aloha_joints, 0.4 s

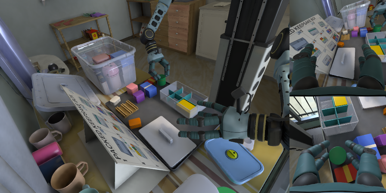R joints -44 47 -2 112 81 -48 4, 236 -227 74, 13 62 -77, 98 -21 0, 36, tips 19 -26 131, 19 26 131, -19 30 132, -19 -30 132. L joints -2 -8 25 91 -113 94 157, 431 131 177, 31 -91 -28, -93 -24 -28, 112, tips 19 66 131, 19 -66 131, -19 -66 131, -19 66 131. Torso joints 758. Base. Camera 688 308 513, -40 -66 -63, -79 60 -12
[-0.033, -0.146, 0.436, 1.583, -1.976, 1.648, 2.744, 1.00, 0.019, 0.066, 0.131, 0.019, -0.066, 0.131, -0.019, -0.066, 0.131, -0.019, 0.066, 0.131, -0.775, 0.828, -0.038, 1.961, 1.418, -0.835, 0.075, 0.32, 0.019, -0.026, 0.131, 0.019, 0.026, 0.131, -0.019, 0.030, 0.132, -0.019, -0.030, 0.132, 0.758, 0.000, 0.000, 0.000]

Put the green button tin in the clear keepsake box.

[-0.032, -0.146, 0.436, 1.583, -1.976, 1.648, 2.744, 1.00, 0.019, 0.066, 0.131, 0.019, -0.066, 0.131, -0.019, -0.066, 0.131, -0.019, 0.066, 0.131, -0.915, 0.803, 0.056, 2.243, 1.185, -0.776, 0.498, 0.33, 0.019, -0.026, 0.131, 0.019, 0.026, 0.131, -0.019, 0.021, 0.131, -0.019, -0.022, 0.130, 0.758, 0.000, 0.000, 0.000]
